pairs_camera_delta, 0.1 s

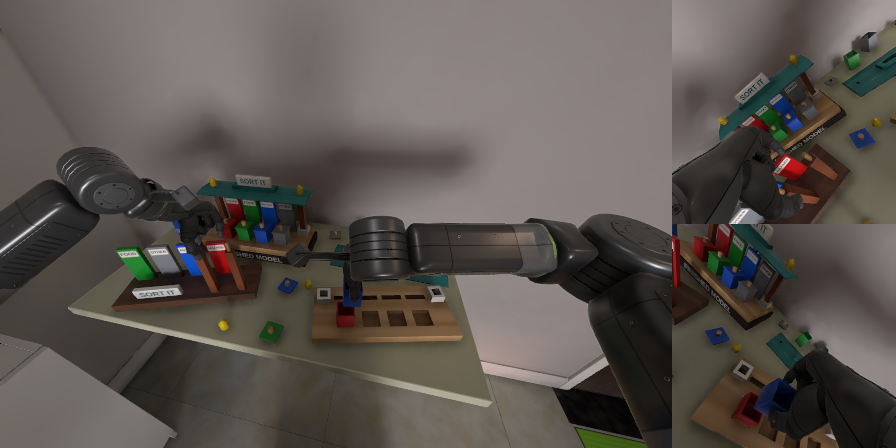R 35 129 469, 0 81 59, 0 -59 81, 21, tips 15 20 124, 15 69 126, 6 44 65, -10 41 58, -22 41 53. L -282 42 498, 0 81 58, -18 57 -80, 40, tips 15 -10 124, 15 -85 125, 7 -44 74, -10 -40 66, -22 -39 59. Base. Camera 497, 0 -81 -58

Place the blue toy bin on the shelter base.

R: position x=+54 y=+16 z=+2 rotation rx=-0.1 ry=-0.3 rz=-0.2 grip=-15 thumb thumb_x=+1 thumb_y=+11 thumb_z=-2 index index_x=+2 index_y=-11 index_z=-2 middle middle_x=+0 middle_y=+0 middle_z=-2 ring ring_x=+0 ring_y=+1 ring_z=-1 little little_x=+0 little_y=+1 little_z=-2 | L: position x=+0 y=+0 z=+0 thumb thumb_x=+0 thumb_y=+0 thumb_z=+0 index index_x=+0 index_y=+1 index_z=-1 middle middle_x=+0 middle_y=+0 middle_z=-1 ring ring_x=+0 ring_y=+0 ring_z=+0 little little_x=+0 little_y=+0 little_z=-1 | base forward=+0 left=+0 turn_left=+0.0
